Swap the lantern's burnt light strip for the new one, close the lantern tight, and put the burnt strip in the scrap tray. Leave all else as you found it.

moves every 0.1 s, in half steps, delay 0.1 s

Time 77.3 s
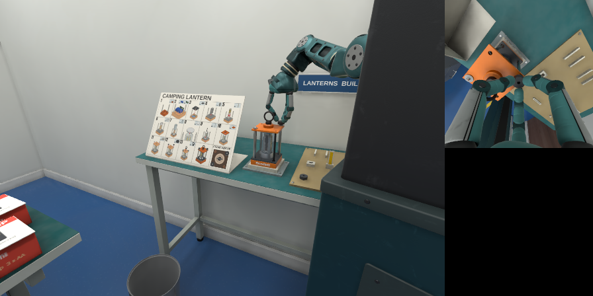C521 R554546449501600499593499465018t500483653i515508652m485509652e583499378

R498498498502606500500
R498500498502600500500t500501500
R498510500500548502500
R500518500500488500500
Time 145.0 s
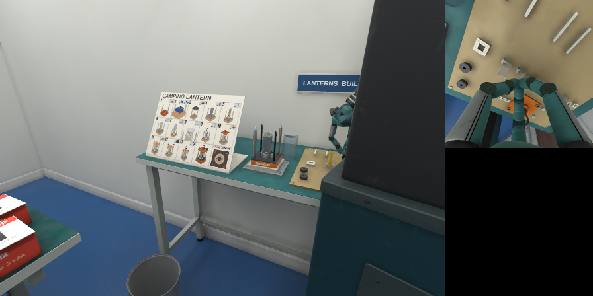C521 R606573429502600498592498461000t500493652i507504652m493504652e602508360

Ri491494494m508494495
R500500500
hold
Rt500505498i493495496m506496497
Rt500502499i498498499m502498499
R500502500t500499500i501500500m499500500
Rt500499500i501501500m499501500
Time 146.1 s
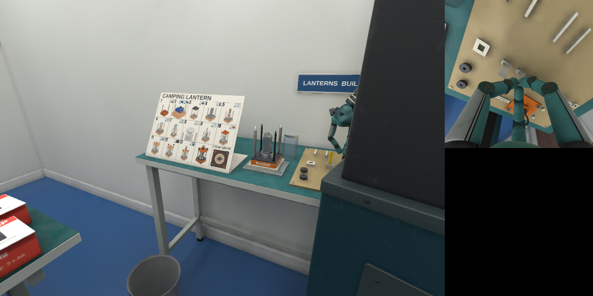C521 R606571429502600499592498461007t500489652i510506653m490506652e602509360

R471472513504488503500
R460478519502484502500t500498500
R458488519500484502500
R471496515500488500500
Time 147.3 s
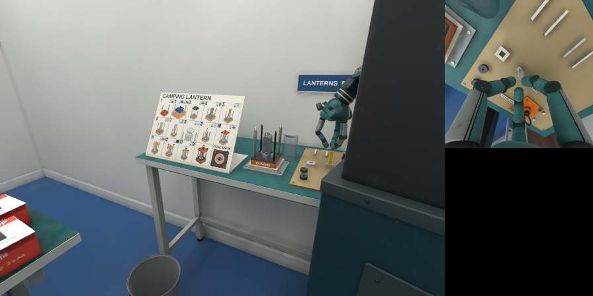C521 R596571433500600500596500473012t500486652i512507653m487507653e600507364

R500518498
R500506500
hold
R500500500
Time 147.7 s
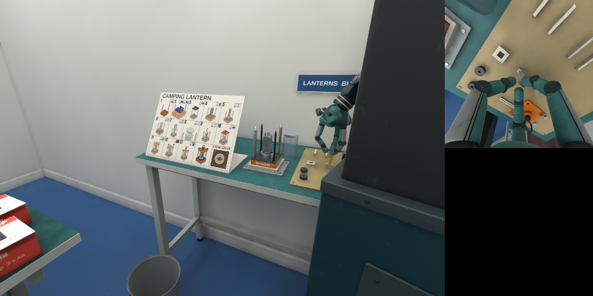C521 R596573433500600500596500473012t500486652i512507653m487507653e600507364

hold
Rt500502501i497498500m503499500
Rt500504501i495497500m504497500
Rt500505500m505497500
Rt500506500i495497500m505497500
Rt500506500i495497500m505497500
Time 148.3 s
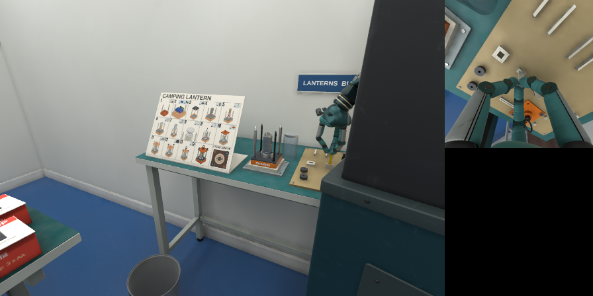C521 R596573433500600500596500473003t500490653i508505653m491505653e600507364

Rt500501499i497498498m502499498
Rt500504497i493496495m506496496
Rt500507495i489494492m510494493
hold
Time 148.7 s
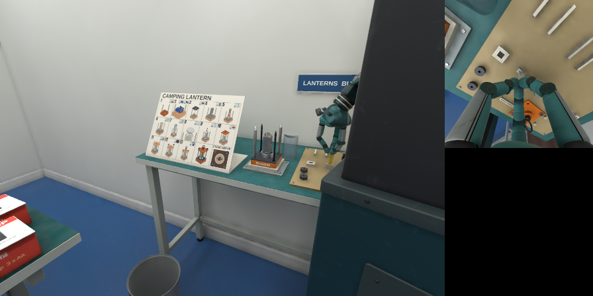C521 R596573433500600500596500473000t500492652i507504653m492505653e600507364

R500494500m510494494
R500486500
R500476500
R500470500
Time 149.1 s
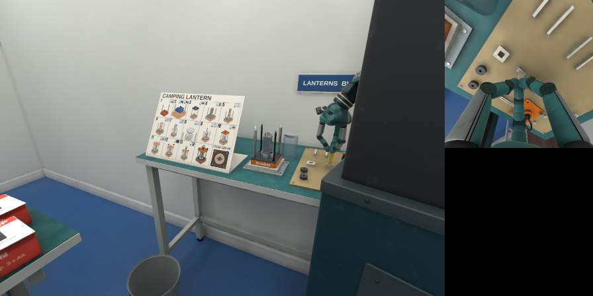C521 R596570433500600500596500473000t500492652i507504652m492504652e600507364

R500474500
R500482500
R500490500
R500496500
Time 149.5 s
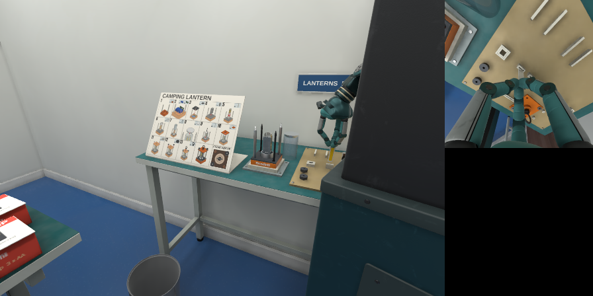C521 R596566433500600500596500473000t500493652i507504652m492504652e600507364

hold
hold
R490482498498502500500
R480460497498508500500
R469438492496514499500
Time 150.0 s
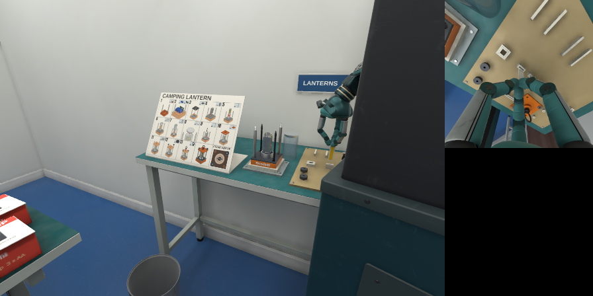C521 R595563433500600499596500472000t500493652i507504652m492504652e599508363

R457424492496516499500
R444426496496514499500
R433438500496510499500
R420452506498506500500
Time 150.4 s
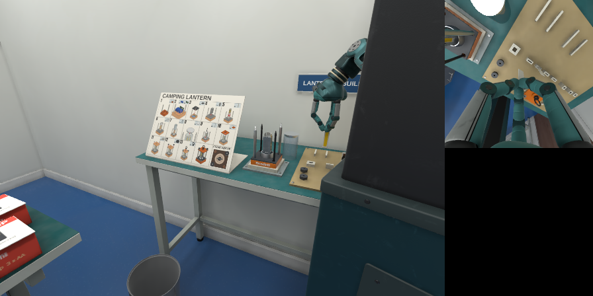C521 R585548432501600497592498462000t500493652i507504652m492504652e595508364

R411464511
R405470512
R402474513i490496494
R404478518i490496494m511495493
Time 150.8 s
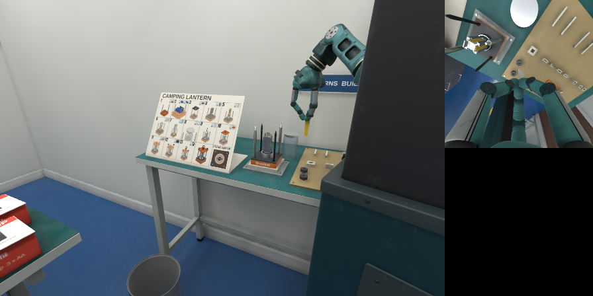C521 R565541434501600497592498460000t500493652i507504652m492504652e587505368

R404484524i490496494
R405492530i490496494m510495494
R413500535i490496494m510495494
R441516526i490496494
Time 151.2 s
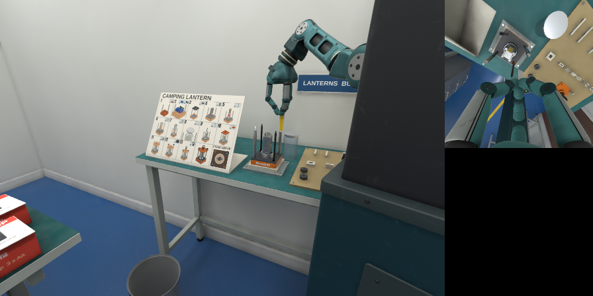C521 R545538439501600496592497460000t500493652i507504652m493504652e577500376

R471528513i490496494m510495494
R491526505i490496494m510495494
R500514500i490496494m510495494
Ri490496495m510495494
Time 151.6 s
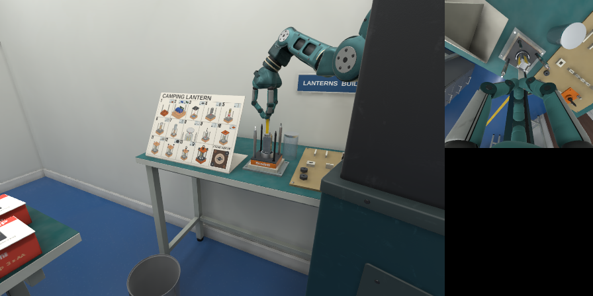C521 R538543442501600496592498460000t500493652i507504652m493504652e576499377

Ri490496495m510495494
Ri490496495m511495494
Rt500505497i489496494m511495494
Ri489496494m511495494
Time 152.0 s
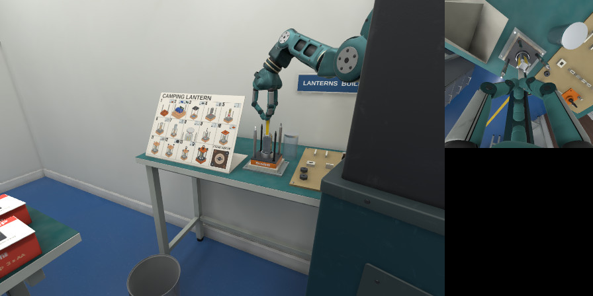C521 R539543442501600497592498460000t500493652i507504652m493504652e576499376

R502500500502496500500i489496494m511495494
R502500500504492501500i489496494m511495494
R502502500i489496494m511495494
R500504500i489496494m511495494
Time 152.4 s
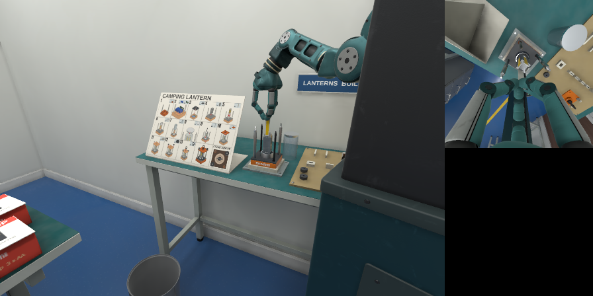C521 R539543442501600498593499463000t500492651i507504652m493504652e576499376

R500506500i489496494m511495494
R500506502i489496494m511495494
Ri489496494m511495494
R502500500i489496494m511495494
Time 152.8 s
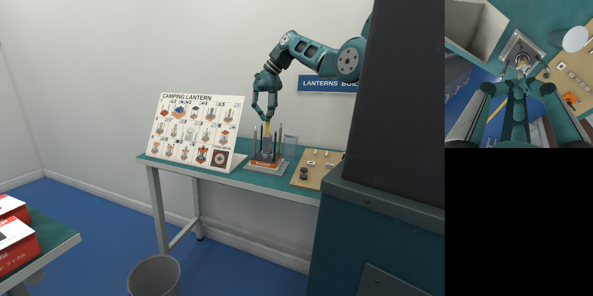C521 R539544443501600498593499463000t500492651i507504652m493504652e576499376

Ri489496494m511495494
Ri489496494m511495494
Ri489496494m511495494
Ri489496494m511495494
Ri489496494m511495494
R500504500i489496494m511495494
R500510500i489496494m511495494
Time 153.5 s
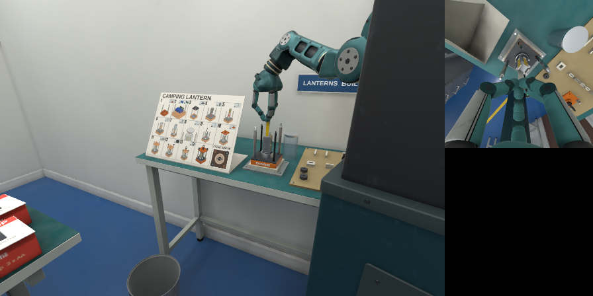C521 R539544443501600498593499463000t500492651i507504652m493504652e576499376

R500520500i489496494m511495494
R500530500500498500500i489496494m511495494
R500540500500496502500t500505498i489496494m511495494
R500544500500492502500i489496494m511495494
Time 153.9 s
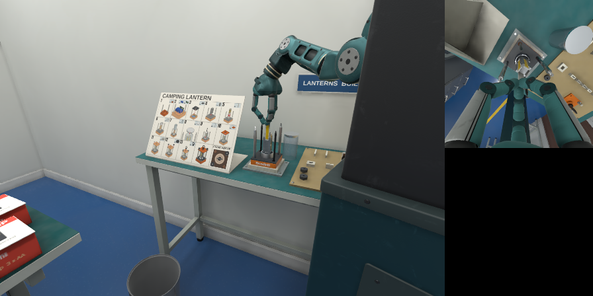C521 R539550443501600498593499464000t500492652i507504652m493504652e576500375

R500536498500488500500i489496494m511495494
R500524498500488500500i489496494m511495494
R500516498500492500500i489496494m511495494
R500512498i489496494m511495494
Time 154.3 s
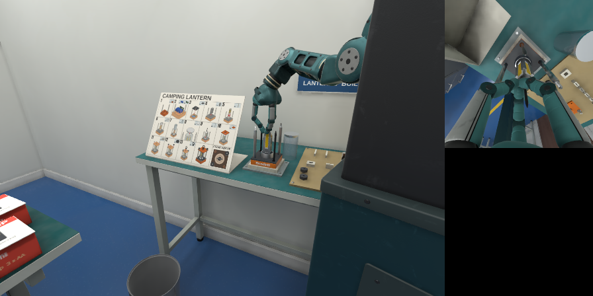C521 R539557442500600498596499471000t500492652i507504652m493504652e577499376

Ri489496494m511495494
Ri489496494m511495494
R500500500i489496494m511495494
Ri489496494m511495494
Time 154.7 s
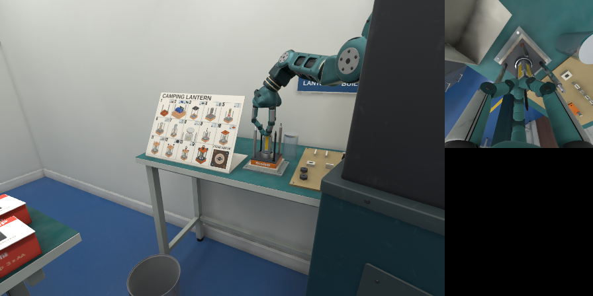C521 R539558442500600498596499472000t500492652i507504652m493504652e577499376

Rt500504498i492497496m508497496
R500502500t500501500i497499499m503499499
Rt500499500i501500500m499500500
Rt500499500i501501500m499501500
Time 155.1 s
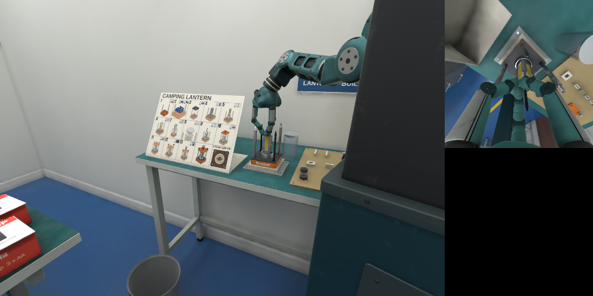C521 R539558442500600498596499472001t500492652i508505653m492505653e577499376

R500498500t500498499i501501499m498501499
R500490500t500497500i502501500
R500480500502500500500i502501500m498501500
R500466498i502501500
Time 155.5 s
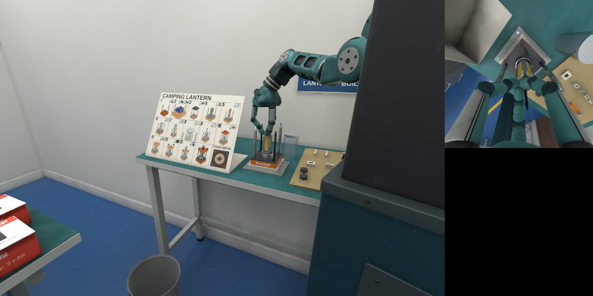C521 R539556443500600498596499472006t500489652i510506653m490506652e577499376

R500454498502500500500t500499500
R500454500502500500500t500499500
R500466500t500499500
R500482500
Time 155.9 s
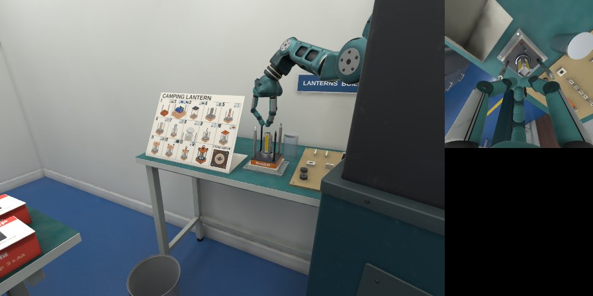C521 R539547442500600500596500472008t500488652i511506652m489506652e577499376

R500494500500500500500
Rt500499500
hold
R502500502500502500500t500497500i503502500m497502500
R514500511500508500500t500492500i508504500m492505500
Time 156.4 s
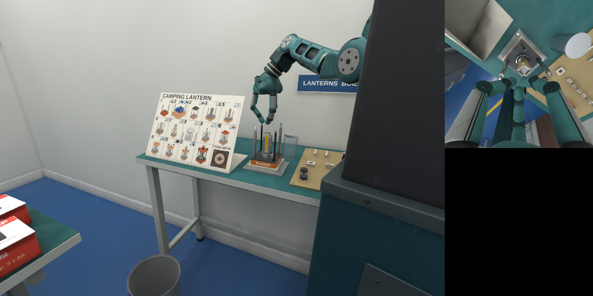C521 R539546442500600500596500472009t500487652i511506652m489506652e577499376

R529500519500514500500t500487500i512507500m488507500
R547500533500522500500t500484500i515509500m485509500
R559500543500528500500t500482500i516509500m484509500
R565500546500532500500t500483500i516509500m484509500
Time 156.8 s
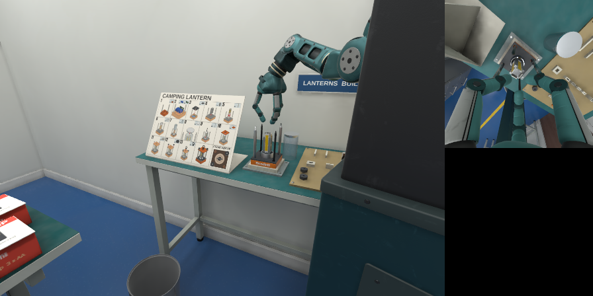C521 R546546448500600500592500460040t500471652i524514652m476514652e580498378

R565502546500532500500
R561508543502532500500
R558514541502532498500
R550528537500528498500
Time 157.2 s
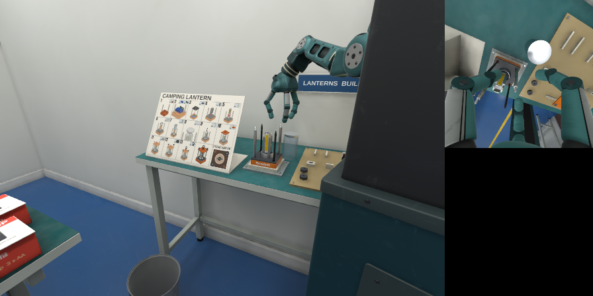C521 R560548457499600500579500439069t500457652i537521652m463521652e585496382

R543538534500522500500
R534546526500516500500
R525544521502512500500
R514530513
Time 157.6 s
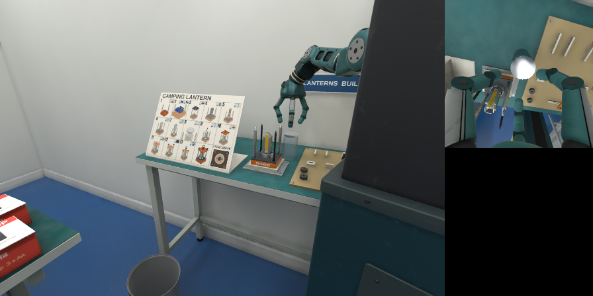C521 R568556464500600499569500428070t500457652i538522652m463522652e587493386

R507516505502502498500
R502504500500502498500
hold
hold
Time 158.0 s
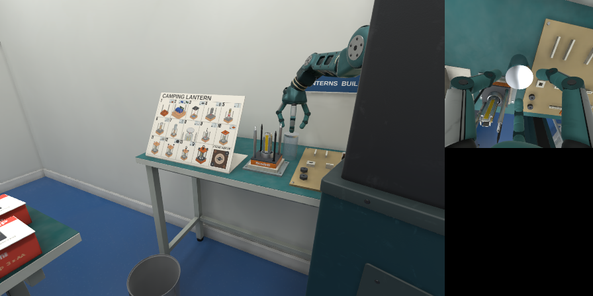C521 R570559465500600500567500426070t500457652i538522652m463522652e587492387

R500500500
R500502500
R502514500
R502528500
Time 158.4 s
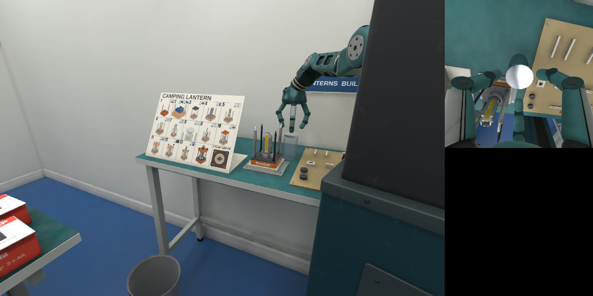C521 R570560465500600500567500426070t500457652i538522652m463522652e587492387

R502538500
R502540498
R502530500
R502518500
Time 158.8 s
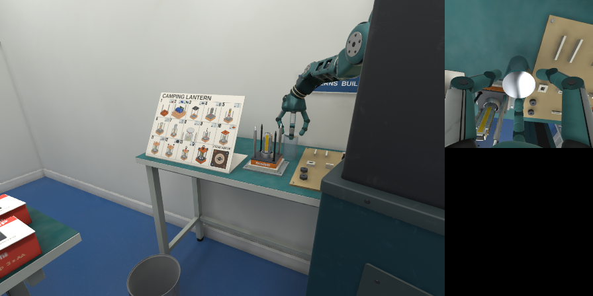C521 R570568465500600499567499426070t500457652i538522652m463522652e587490390

hold
hold
hold
Rt500505500i495497500m504497500
Rt500511500i490494500m509495500
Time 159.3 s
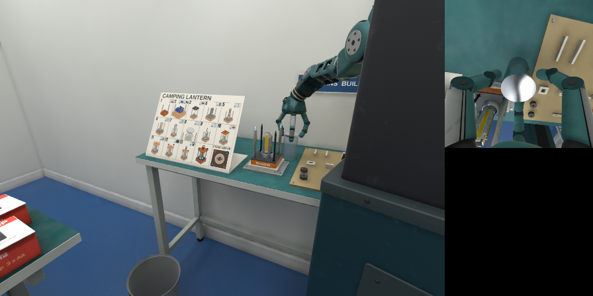C521 R570569465500600500567500426070t500457652i537522652m463522652e587489390

Rt500511500i490494500m510494500
Rt500502499i497498499m503498499
Rt500504498i494496497m507496497
Rt500508497i488493496m512493496
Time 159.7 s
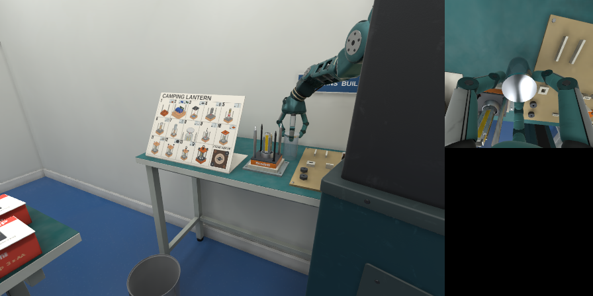C521 R570569465500600500567500426056t500464652i531518652m468518652e587489390

R500496500t500509497
R500490500
R500474500t500508498
R500454500i489494496
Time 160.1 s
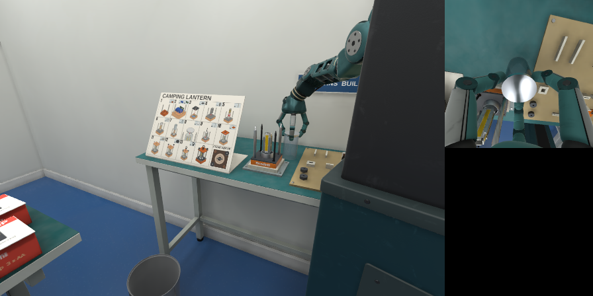C521 R570567465500600500567499426054t500465651i530517652m469518652e587490389

R500432500
R500412500
R500402500
R500400500
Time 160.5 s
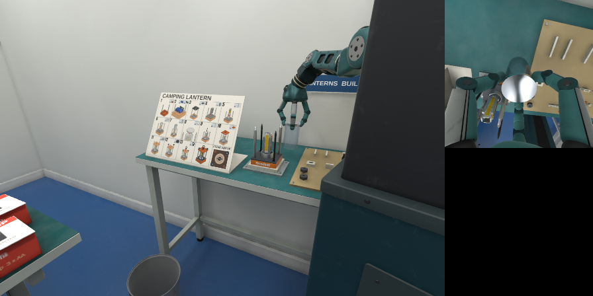C521 R570552465500600500567500426054t500464652i530517652m469518652e588493386

R500400500
R500400500
R489412494500496500500
R471436481500490500500
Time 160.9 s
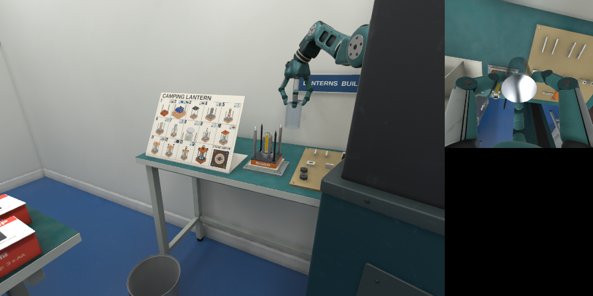C521 R570530465500600500567500426054t500464652i530517652m469518652e587491389

R449462465498482500500
R432484449498474500500
R421498443500472500500
R419504441500470500500
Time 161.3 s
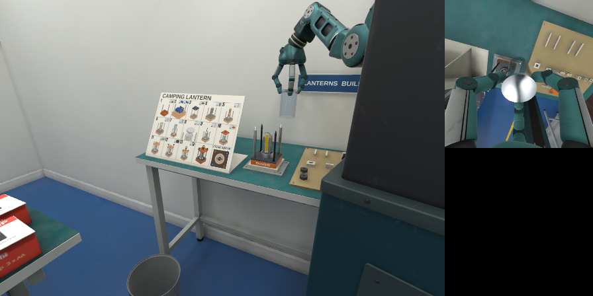C521 R559523457500600500578500437054t500464652i530517652m469518652e581493385

R426502446498472502500
R441500457498478502500
R459500470500486500500i490493497m511492497
R477502482500492500500i490493497m511492497
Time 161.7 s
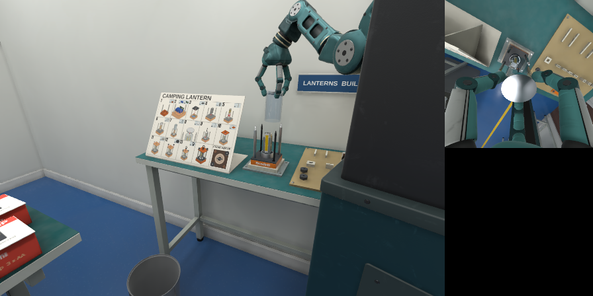C521 R544524446500600500588500452054t500464652i530517652m469518652e576496381

R491500492i490493496m511492496
Ri490493496m510492496
Ri490493496m510492496
Ri490493497m510492496
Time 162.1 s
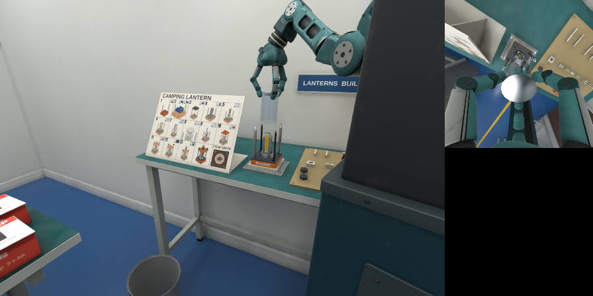C521 R542524445500600500589500454054t500464652i530517652m469518652e576496380

Ri490493497m510492496
R500508500i490493497m510492497
R500526500i490493497m510492497
R500546498i490493497m510492497
R500562498i490492497m510492497
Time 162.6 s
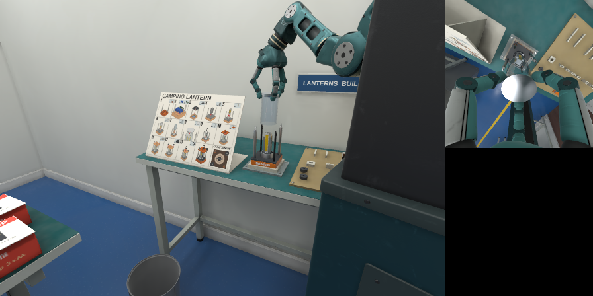C521 R542528445500600500589500454054t500464652i530517652m469518652e576497379

R500574498i490492496m510492496
R500580500i490492496m510492496
R500580500i490492496m510492496
R500572500i491492497m510492497
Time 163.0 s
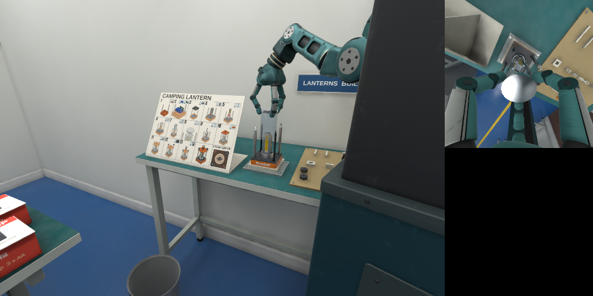C521 R542544445500600500589500454054t500464652i530517652m469518652e577500375

R500560500i491492497m510492497
R500546500i491492497m510492497
R502530500i491492497m510491496
R502516498i491492497m510491496
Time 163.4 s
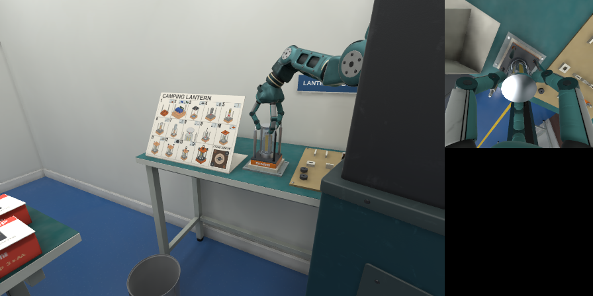C521 R542556445500600500589500454054t500464652i530517652m469518652e578501374

R500506498i491492497m510491496
R500502500i491492497m510491497
Ri491492497m510491497
Ri491492497m510491497
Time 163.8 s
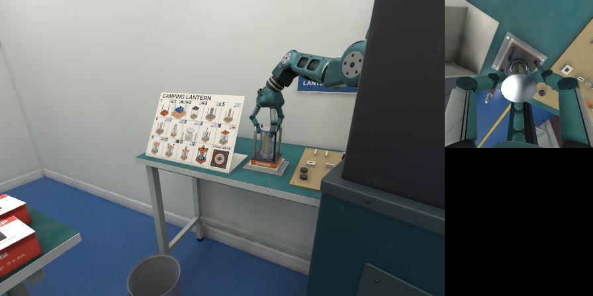C521 R542558445500600500589500454054t500464652i530517652m469518652e578501374

Ri491492497m510491497
Ri491492497m510491497
R500500500t500504499i495496498m505495498
R500502500t500499500i499500500m501500500
Ri501500500m499500500
R500500500500498500500t500499500i501501500m499501500
R500492500t500498500i502501500m498501500
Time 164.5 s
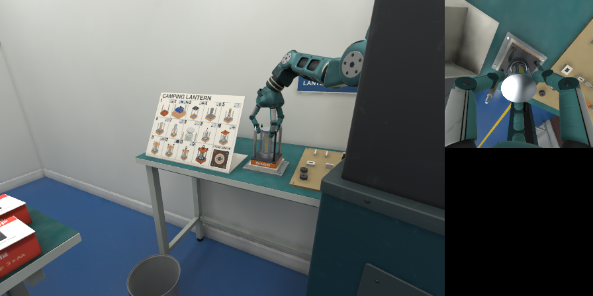C521 R542558445500600500589500455058t500463652i532518652m468519652e578501374

R500480500t500497500i502501500m498501500
R500464500t500495500i505503500m496502500
R500452500
R500452500m497502500
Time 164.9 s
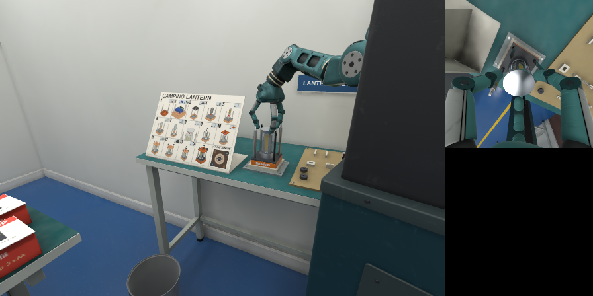C521 R542551445500600500589500455066t500458652i536521652m464521652e578501374

R500464500t500499501
R500480500500514500500
R500492500500540500500
R498498500500560500500
